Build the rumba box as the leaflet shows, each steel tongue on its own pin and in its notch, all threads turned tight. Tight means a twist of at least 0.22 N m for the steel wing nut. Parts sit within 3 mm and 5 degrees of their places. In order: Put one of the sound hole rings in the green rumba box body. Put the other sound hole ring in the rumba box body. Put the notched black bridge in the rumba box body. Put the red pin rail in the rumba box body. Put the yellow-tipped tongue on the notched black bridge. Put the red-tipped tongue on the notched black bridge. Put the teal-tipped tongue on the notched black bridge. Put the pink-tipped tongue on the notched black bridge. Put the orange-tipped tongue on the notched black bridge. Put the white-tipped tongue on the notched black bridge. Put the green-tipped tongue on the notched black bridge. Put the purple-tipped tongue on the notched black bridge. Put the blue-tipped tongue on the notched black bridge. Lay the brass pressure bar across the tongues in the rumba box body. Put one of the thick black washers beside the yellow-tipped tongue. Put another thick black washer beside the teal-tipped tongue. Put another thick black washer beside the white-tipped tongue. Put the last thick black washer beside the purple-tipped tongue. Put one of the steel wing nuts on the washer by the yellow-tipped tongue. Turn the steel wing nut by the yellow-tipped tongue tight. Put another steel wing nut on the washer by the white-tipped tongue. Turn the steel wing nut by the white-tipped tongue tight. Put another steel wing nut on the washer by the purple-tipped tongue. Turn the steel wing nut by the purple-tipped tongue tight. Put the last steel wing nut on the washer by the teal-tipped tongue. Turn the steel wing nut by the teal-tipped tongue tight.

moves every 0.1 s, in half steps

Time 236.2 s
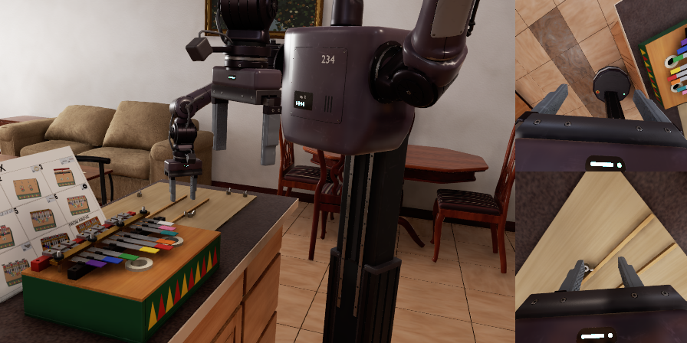C515 R446618615500600500413500451056e503509645 L496540427500600500437500578110e571456428

R525530579e526494504
R519522560
R511510534
R507502509
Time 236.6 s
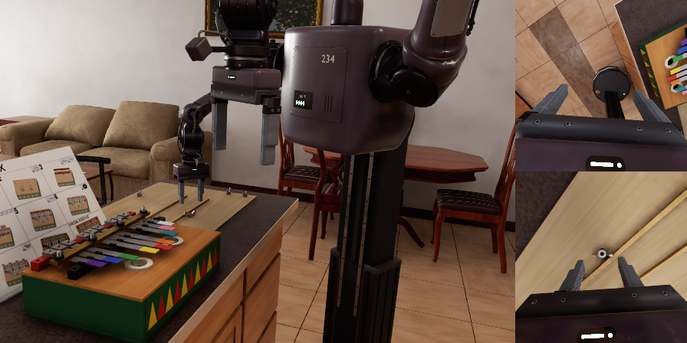C515 R451625631500600500414500448056e507508645 L496540427500600500437500578110e571456428

hold
R502498498
R502502500
R500518498500504500500
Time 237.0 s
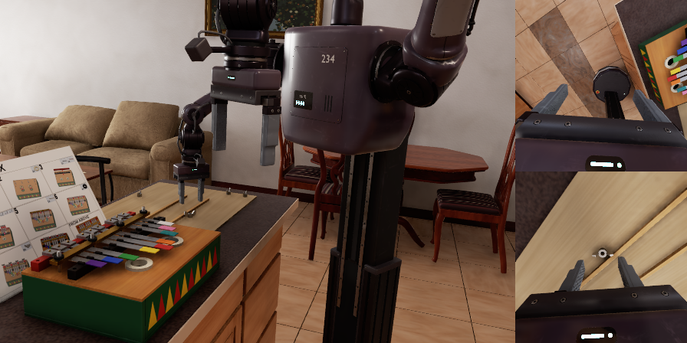C515 R451625631500600501414500448056e507508645 L496540426500600500437500578110e571456428

R499534494500508500500
R499540496500506502500
R500538498
R502526498e490514499
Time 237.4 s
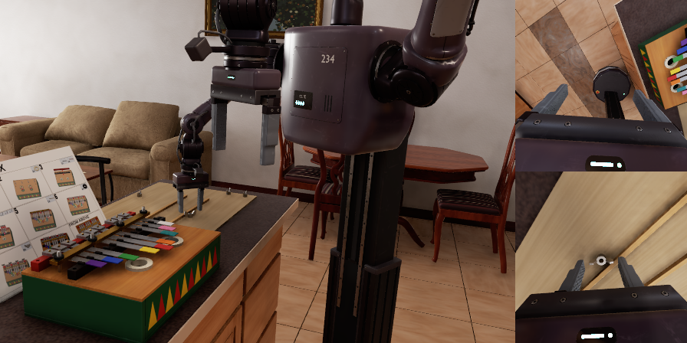C515 R450632630500600500412500452056e502511645 L496540427500600500437500578110e571456428

R504510499
R504502501500502500500
hold
hold
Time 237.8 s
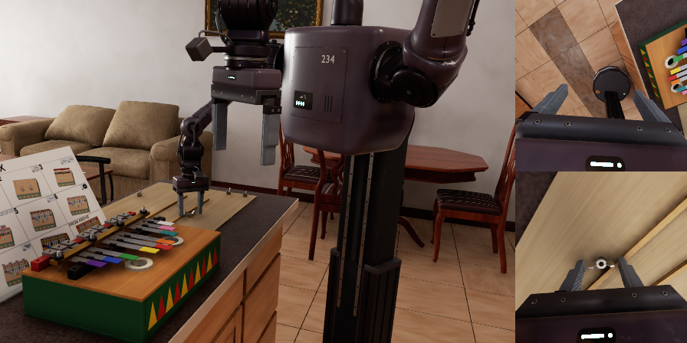C515 R450635630500600500412500452056e501512645 L496540426500600500437500578110e571456428

R502498498500500500460
R502498498500500500460
R502498500500498500460
hold
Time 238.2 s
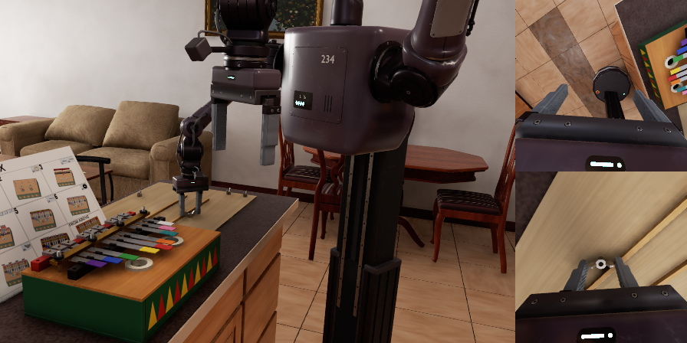C515 R450635630500600500412500452041e501512645 L496540427500600500437500578110e571456428

R504498501500500500460
R504498499500502500490
R502498498500500500490
R502498500500500500490
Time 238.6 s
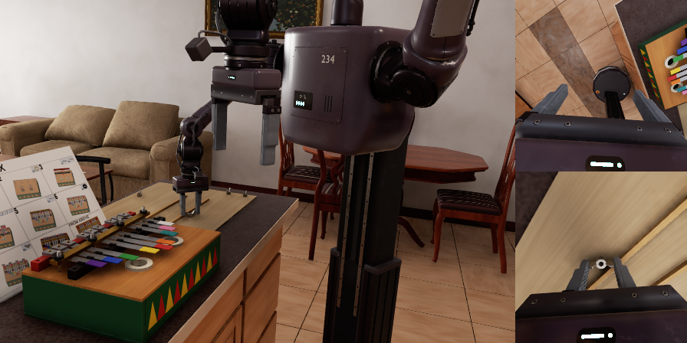C515 R450635630500600500412500452041e501512645 L496540427500600500437500578110e571456428

hold
hold
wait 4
R502498498
R501498496
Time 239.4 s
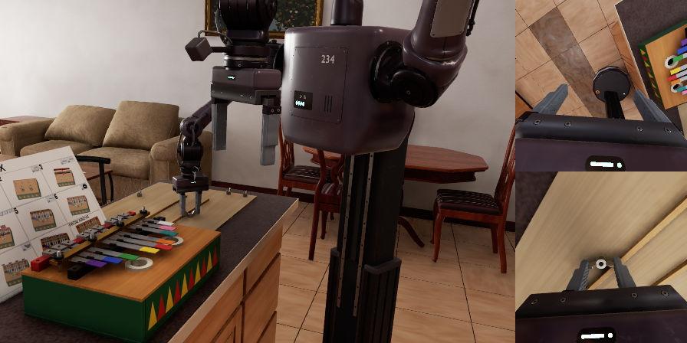C515 R450635630500600500412500452041e501512645 L496540427500600500437500578110e571456428

R499498494
hold
hold
hold
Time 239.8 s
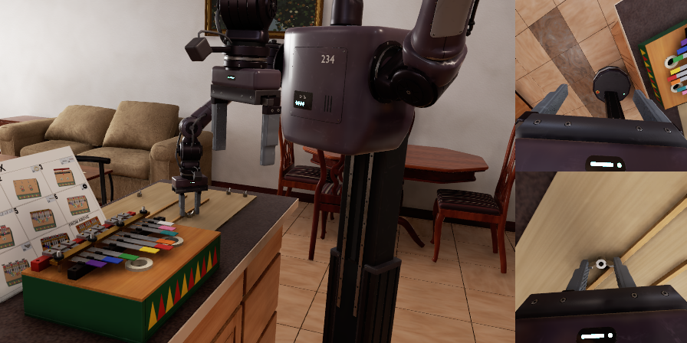C515 R450635629500600500412500452041e500512644 L496540426500600500437500578110e571456428

R501478496500498502500
R496456487500496502500
R480450459500488500500e490492499
R462454430500478500500e466502495
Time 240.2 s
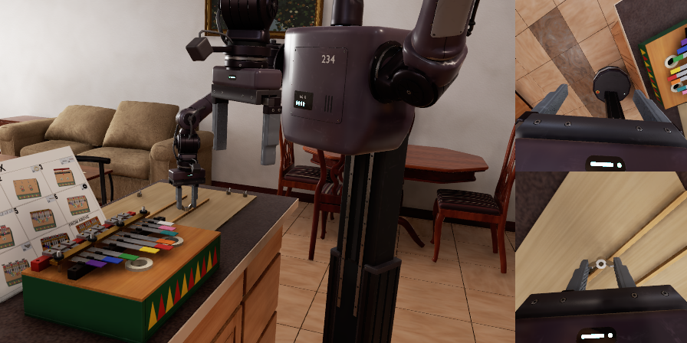C515 R447627623499600500416499446041e501510645 L497540427500600500437500578110e571456428

R450458414500472500500e445504490
R449460409500472500500e432502484
R451460408500472500500e428504479
R455460406500472500500e427504475
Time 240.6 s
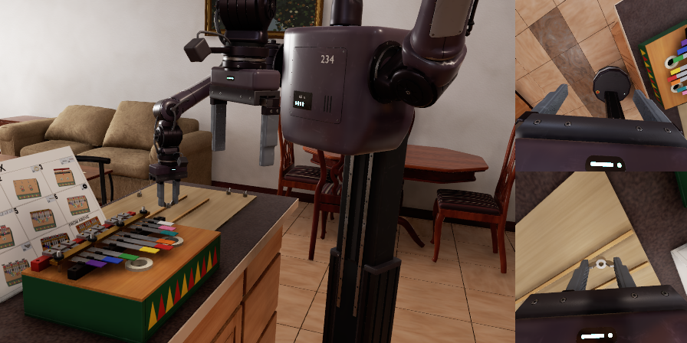C515 R435618603500600500429500429041e488511642 L496540426500600500437500578110e571456428

R457458407500470500500e424500470
R461460407500470500500
R462460403498472500500
R462460401498472500500
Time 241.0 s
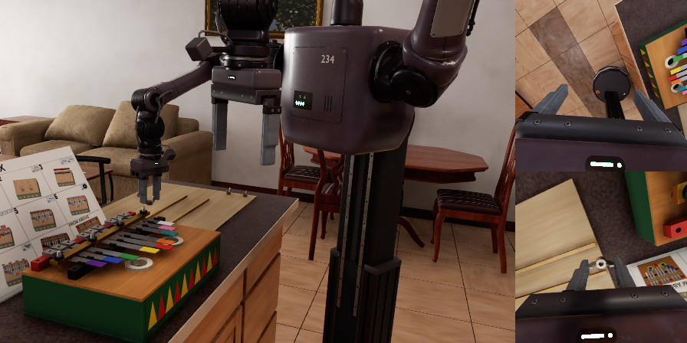C515 R425610582500600499447499415041e472510634 L496540427500600500437500578110e571456428

R464460402500470500500
R468462402500470500500
R473466399500470500500
R479470396500470502500
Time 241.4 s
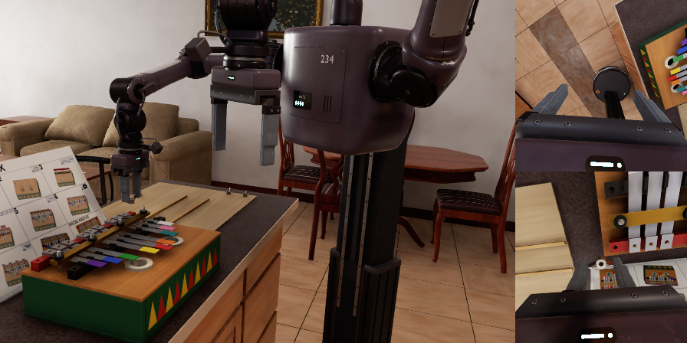C515 R418602559500600500468500405041e456508621 L496540426500600500437500578110e572456428

R483474394500470502500e436482416 Le494500501
R488476391500470500500e441476410
R490478391500470500500
R492482392498470500500
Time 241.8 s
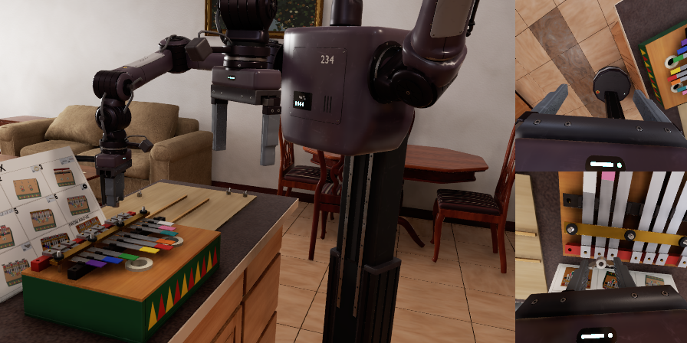C515 R414598535500600500491500400041e443504602 L496540426500600500437500578110e572456428

R494484390498470500500
R498486391500472502500
R502486389500474502500e480482392
R502488393500480500500e489478387
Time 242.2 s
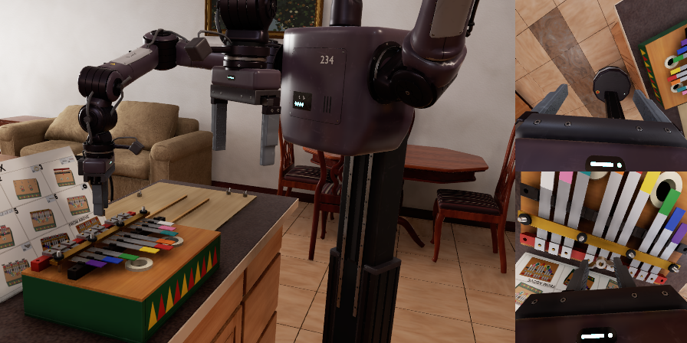C515 R413595511500600500511500401041e437502580 L496540426500600500437500578110e572456429

R501486409500488500500e496486402
R504490430e501496425
R504494462
R501498490498500502500
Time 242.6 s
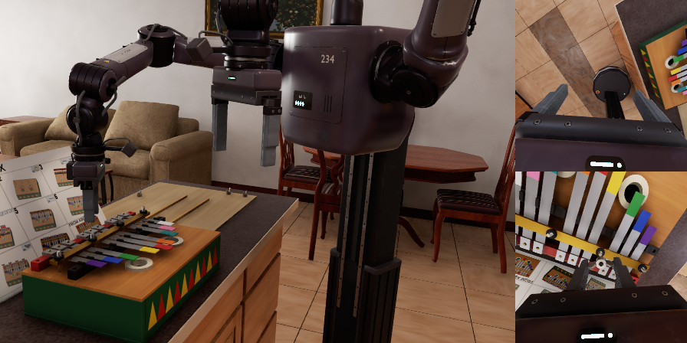C515 R413594498500600500515500401041e437499565 L497540426500600500437500578110e572456428

R501498504
hold
hold
hold
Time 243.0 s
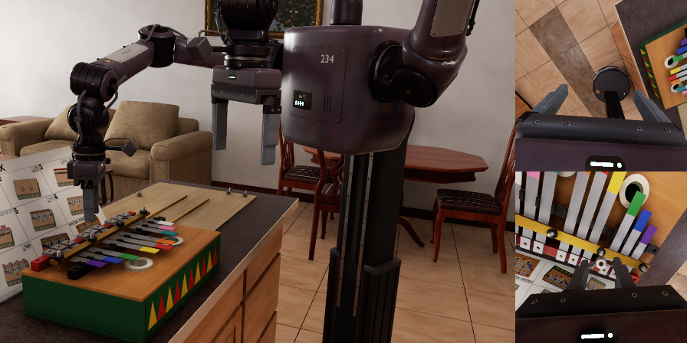C515 R413593498500600499515499401041e437499565 L496540427500600500437500578110e572456428

R502514500
R504526501
R504528501
R502524502500500500500
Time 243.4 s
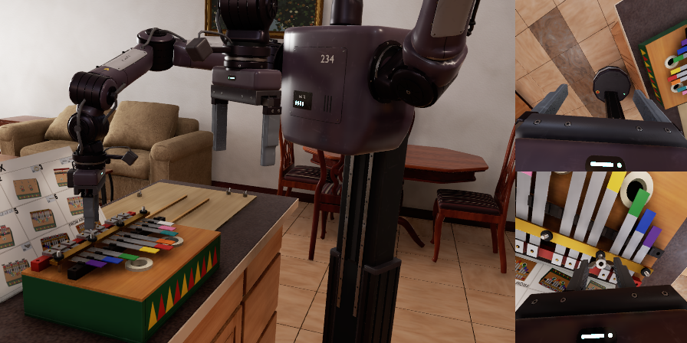C515 R413599498500600499515499401041e437502564 L496540426500600500437500578110e572456428

R504518503
R504512501
R502510500
R502510500
